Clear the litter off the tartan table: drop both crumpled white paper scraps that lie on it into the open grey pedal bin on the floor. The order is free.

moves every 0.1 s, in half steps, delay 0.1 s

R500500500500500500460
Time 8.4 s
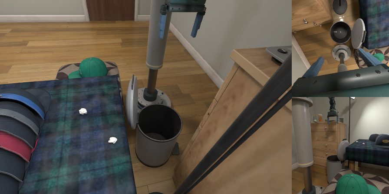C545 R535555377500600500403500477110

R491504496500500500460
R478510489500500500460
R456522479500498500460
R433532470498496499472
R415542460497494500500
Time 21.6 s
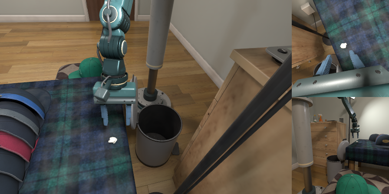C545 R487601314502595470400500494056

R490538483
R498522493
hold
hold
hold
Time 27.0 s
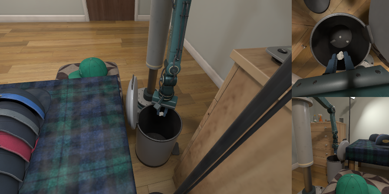C545 R534654368500600501404500529022

hold
hold
hold
hold
hold
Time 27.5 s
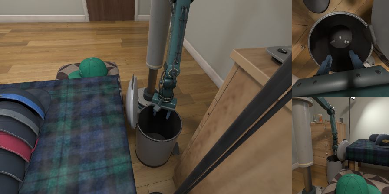C545 R534656368500600500404500529055

R500482500500500500540
R500460500500500500540
R498428499500500500540
R500404500500500500540
R500386500500500500522
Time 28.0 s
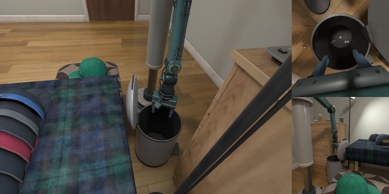C545 R534649368500600500404500529087

R500380500
R500382500
R500388500
R500410500
R500436500
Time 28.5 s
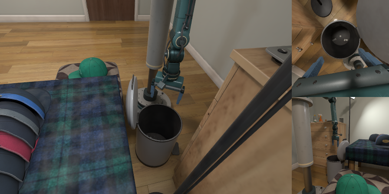C545 R534622368500600499404500529109

R500468500
hold
hold
R500500500
hold
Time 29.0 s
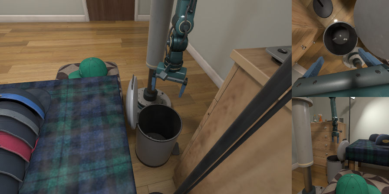C545 R534614368500600500404500529109

hold
hold
hold
hold
hold
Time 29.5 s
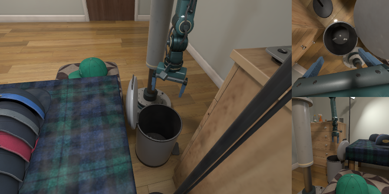C545 R534613368500600500404500529109

done
